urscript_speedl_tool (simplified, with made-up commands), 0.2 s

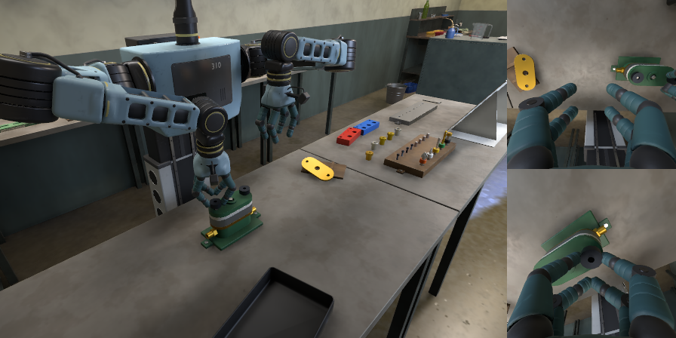R -105 433 633, -2 99 11, -98 0 -19, 21, tips 19 -19 131, 19 18 131, -19 5 127, -19 -5 126. L 60 320 763, 0 100 0, -72 0 -70, 38, tips 19 27 131, 19 -27 131, -19 -27 131, -19 27 131. Base. Camera 554, -1 49 87, 100 2 0

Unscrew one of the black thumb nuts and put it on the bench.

right: speedl(in_tool([0.006, 0.038, -0.002, -0.24, -0.02, -2.12]), a=5)
right: rq_move(241)
right: set_thumb([0.000, 0.000, 0.000])
right: set_index([0.000, 0.000, 0.000])
right: set_middle([0.000, 0.000, 0.000])
right: set_ring([0.000, 0.000, 0.000])
left: speedl(in_tool([0.000, 0.000, 0.000, 0.00, 0.00, 0.00]), a=5)
left: rq_move(168)
left: set_thumb([0.000, 0.000, 0.000])
left: set_index([0.000, 0.000, 0.000])
left: set_middle([0.000, 0.000, 0.000])
left: set_ring([0.000, 0.000, 0.000])
set_base([0.000, 0.000, 0.00])
